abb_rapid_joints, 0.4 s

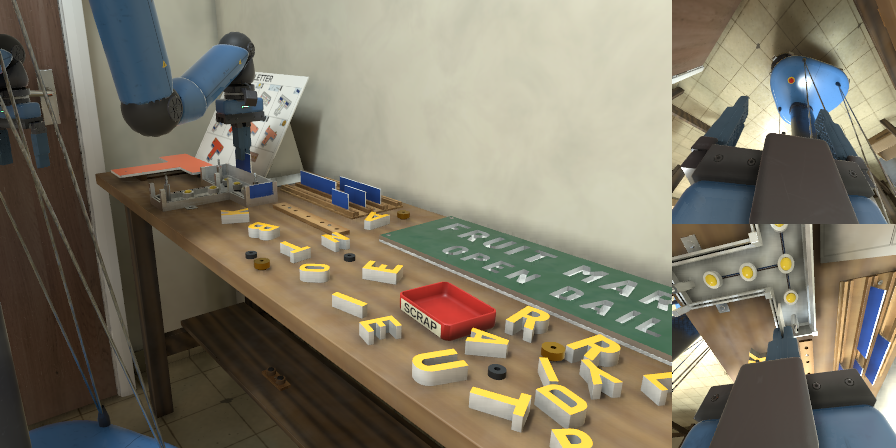R joints -6 7 105 0 -112 -55, 466 -176 106, 0 0 -100, 87 -49 0, 2. L joints 6 -33 139 0 -106 0, 229 231 106, 0 0 -100, 10 -100 0, 94. Torso joints 743. Base. Camera -595 -892 360, 86 40 -32, 41 -91 -1
T_ROB_R: MoveAbsJ [-5.9,6.7,105.2,-0.2,-111.7,-54.6], vmax, fine, tool0;
T_ROB_R: g_MoveTo 1.6;
T_ROB_L: MoveAbsJ [5.7,-32.7,138.9,-0.1,-106.4,-0.2], vmax, fine, tool0;
T_ROB_L: g_MoveTo 94.0;
Set_torso [742.7];
Set_base [0.0,0.0,0.0];

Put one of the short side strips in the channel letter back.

T_ROB_R: MoveAbsJ [-7.5,4.1,104.7,0.1,-108.9,-53.0], vmax, fine, tool0;
T_ROB_R: g_MoveTo 0.2;
T_ROB_L: MoveAbsJ [5.7,-32.7,138.9,-0.1,-106.4,-0.3], vmax, fine, tool0;
Set_base [-0.1,-0.1,0.0];
